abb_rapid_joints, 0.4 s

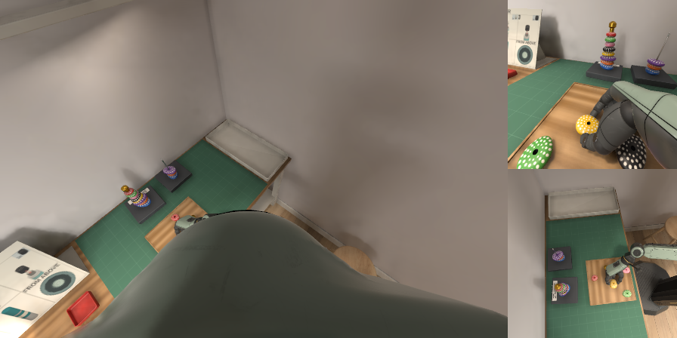R joints -28 -9 87 45 -53 -24, 340 321 27, -35 39 -85, 74 67 0, 23, tips 20 27 148, 20 86 150, 8 52 85, -13 48 75. Torso joints 816. Base. Camera 98 -9 980, 53 -7 -84, -13 -99 0
MoveAbsJ [-27.7,-9.4,87.2,44.9,-52.5,-24.0], vmax, fine, tool0;
g_MoveTo 23.4;
Set_thumb [20.0,26.5,148.4];
Set_index [19.9,85.5,150.0];
Set_middle [8.1,52.5,84.5];
Set_ring [-13.3,48.3,75.1];
Set_torso [815.6];
Set_base [0.0,0.0,0.0];

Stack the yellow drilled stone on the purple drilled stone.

MoveAbsJ [-27.6,-9.6,88.0,44.5,-52.9,-23.5], vmax, fine, tool0;
g_MoveTo 8.5;
Set_thumb [21.1,47.1,143.5];
Set_index [23.0,64.5,145.1];
Set_middle [8.1,52.5,79.0];
Set_ring [-13.3,48.8,71.1];
Set_base [0.3,0.0,0.0];
